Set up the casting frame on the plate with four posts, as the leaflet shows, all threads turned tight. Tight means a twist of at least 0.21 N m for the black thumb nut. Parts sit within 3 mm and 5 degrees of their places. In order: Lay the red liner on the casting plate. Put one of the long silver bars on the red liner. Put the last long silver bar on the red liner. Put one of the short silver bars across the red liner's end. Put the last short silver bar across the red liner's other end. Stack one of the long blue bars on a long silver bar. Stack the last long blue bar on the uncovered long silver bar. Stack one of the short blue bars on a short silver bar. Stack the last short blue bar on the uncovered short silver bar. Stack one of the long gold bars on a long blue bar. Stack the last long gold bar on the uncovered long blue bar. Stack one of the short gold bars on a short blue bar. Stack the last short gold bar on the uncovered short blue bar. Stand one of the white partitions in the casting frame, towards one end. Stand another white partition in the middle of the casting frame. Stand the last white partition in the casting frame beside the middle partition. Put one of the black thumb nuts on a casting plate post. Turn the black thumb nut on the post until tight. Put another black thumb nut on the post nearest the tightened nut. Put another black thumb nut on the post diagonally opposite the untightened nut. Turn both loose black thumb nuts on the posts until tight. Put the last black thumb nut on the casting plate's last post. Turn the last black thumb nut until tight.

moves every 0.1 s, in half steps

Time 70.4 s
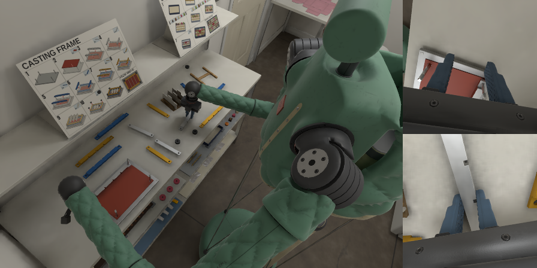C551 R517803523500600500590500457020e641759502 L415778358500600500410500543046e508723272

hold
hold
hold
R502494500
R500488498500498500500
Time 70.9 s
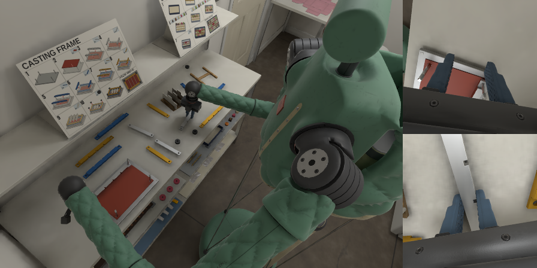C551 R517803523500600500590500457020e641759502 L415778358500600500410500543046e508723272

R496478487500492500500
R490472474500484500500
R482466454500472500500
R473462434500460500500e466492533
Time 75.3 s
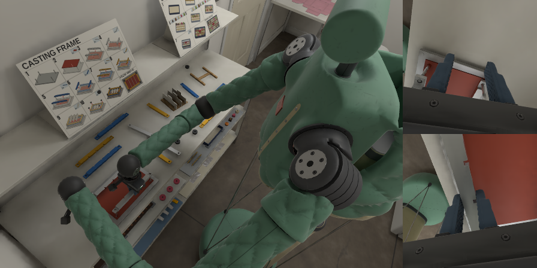C551 R457787389500600500417500556020e536743487 L415778358500600500410500543046e509723272

R502518500
R502512500
R502510502
hold
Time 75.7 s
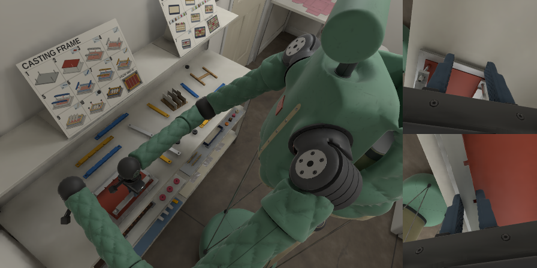C551 R456790389500600500417500556020e537743486 L415778358500600500410500543046e509723272

hold
hold
R504506501
R504518501
R504532499
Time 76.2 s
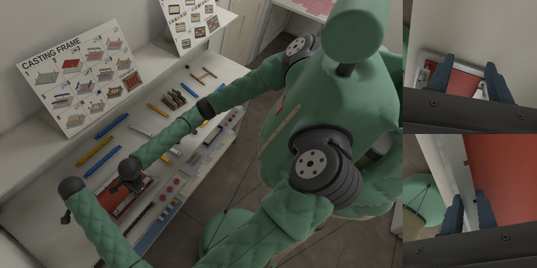C551 R457792389500600500417500556020e537744486 L415778358500600500410500543046e509723272

R506536499
R506528499
R506516499498500500510
hold
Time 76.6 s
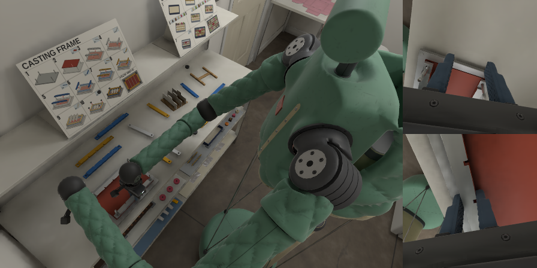C551 R457799388500600500417500556020e539745485 L415779358500600500410500543046e509723272

R506500499500500500507
R504498501
R500492502
R500484502498500500505e486492500
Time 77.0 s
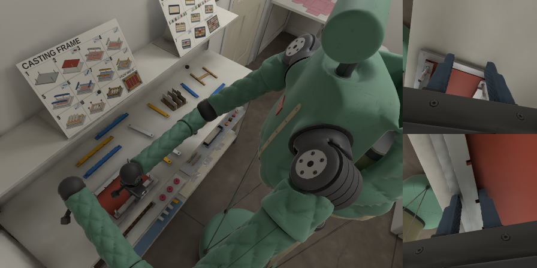C551 R457799388500600500417500556027e539745485 L415778358500600500410500543046e509723272

R502472502498500500507
R505456507500502500500
R508446512500506500500
R516440525500514500500
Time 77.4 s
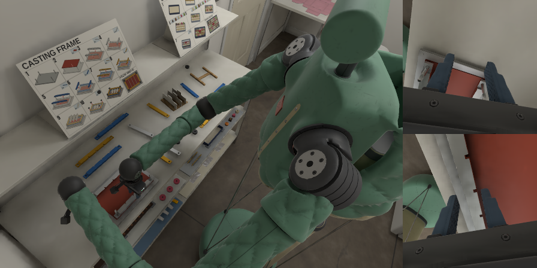C551 R458791389500600500418500558034e537744488 L415778358500600500410500543046e508723272

R527440545500524500503
R539452568500534500500
R548466587500544500500
R557482603500556500500
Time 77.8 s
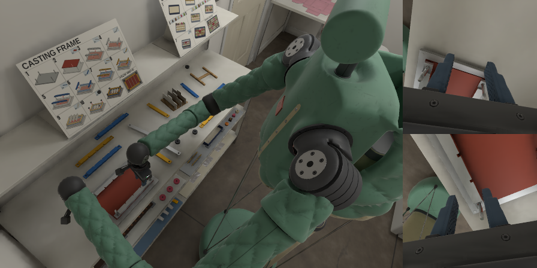C551 R465781402500600499435500576037e547746498 L415778358500600500410500543046e509723272

R562496612500562498504
R563508615500564498500
R560518612500564500500
R560530612500566500500
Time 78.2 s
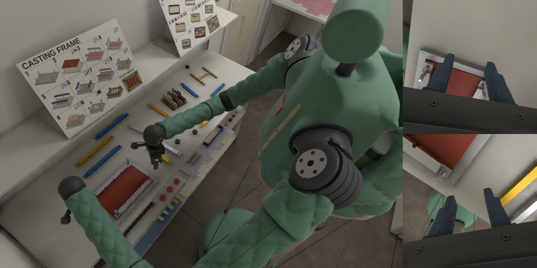C551 R476781424500600499471501596041e570751511 L415778358500600500410500543046e509723272

R560538612502568498504
R555540605502564498500
R554542601502562500500
R546538585502554500500
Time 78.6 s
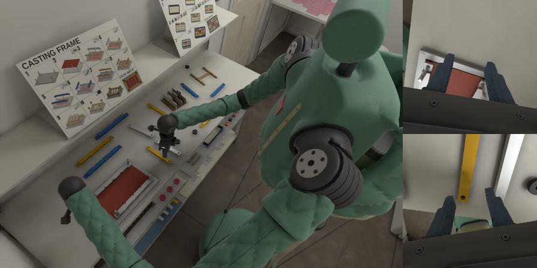C551 R488790447500600499520501598045e594753519 L415778358500600500410500543046e509723272

R539534570502544500500
R523522545500530500500
R516512527500518500500e515498505
R508504514502508500500
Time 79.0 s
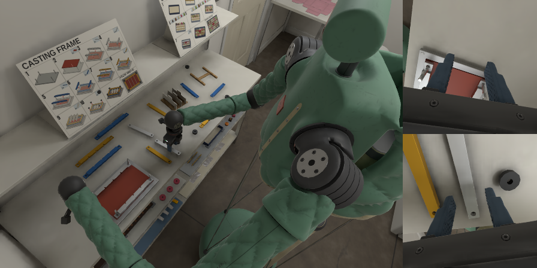C551 R495797461500600499549501587045e606753521 L415778358500600500410500543046e508723272

hold
hold
hold
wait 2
R503498496
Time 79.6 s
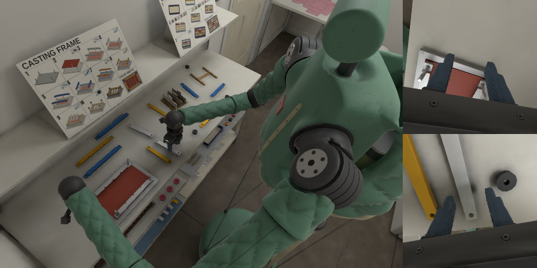C551 R496797461500600500550500587045e606753522 L415778358500600500410500543046e508723272

hold
hold
hold
R496500499500502500497
R492504499500502500493
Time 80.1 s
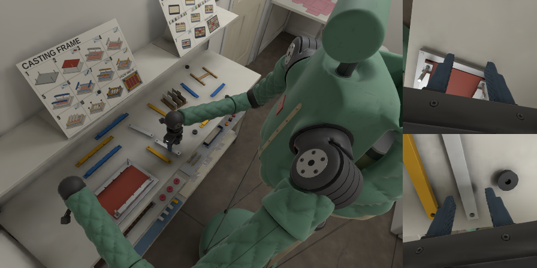C551 R495797461500600500550500587042e606753521 L415778358500600500410500543046e508723272

R492516499
R494526499
R498524500
R500516500
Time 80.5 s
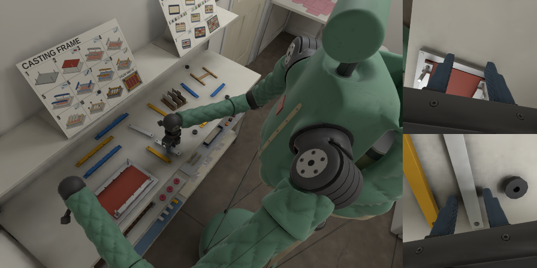C551 R494801460500600500550500586038e605754520 L415778358500600500410500543046e508723272

R502506500500502502500
hold
hold
R502498500500500500462
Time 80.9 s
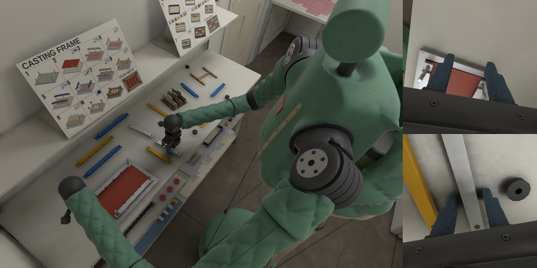C551 R494803460500600500551500586038e606754519 L415778358500600500410500543046e508723272

hold
hold
hold
hold
hold
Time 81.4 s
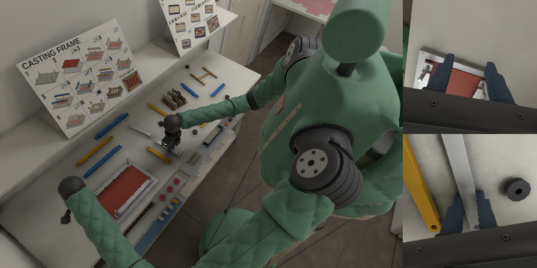C551 R494803460500600500551500586019e606754519 L415778358500600500410500543046e508723272

R502492500
R500486500
R493478491
R485472479
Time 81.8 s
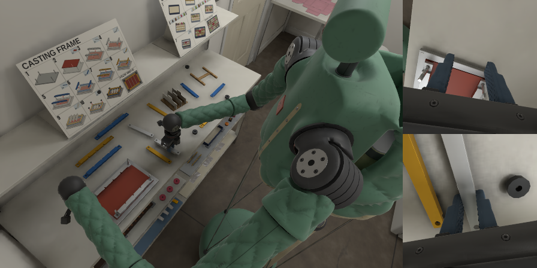C551 R493801460500600500551500586019e605754519 L415778358500600500410500543046e508723272

R472462461500502500500
R461456444
R446456426500504500500
R435456409500504500500
